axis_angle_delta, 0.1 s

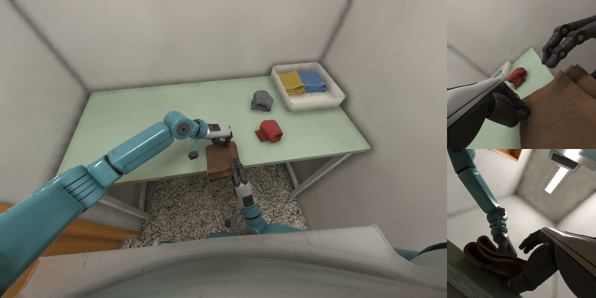R 373 -59 838, 97 22 -8, 7 2 100, 69, tips 15 5 124, 21 88 125, 4 89 126. L 481 -42 825, 7 -19 -98, -31 93 -21, 0, tips 12 -45 122, 21 -46 124, 5 -50 126. Base. Head -5 58. Camera 136 -6 1350, 53 -5 -85, -9 -100 0

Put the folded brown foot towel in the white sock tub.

right position: 0.1 0.1 -0.2; rotation: 0.14 0.37 0.92 0.1; gripper: 6.0; thumb: 0.0 0.3 0.0; index: 0.0 -0.5 0.0; middle: 0.0 -0.5 0.0
left position: 0.0 0.0 -0.1; thumb: 0.7 -2.6 -1.3; index: -0.3 1.9 -1.0; middle: 0.0 1.1 -0.7
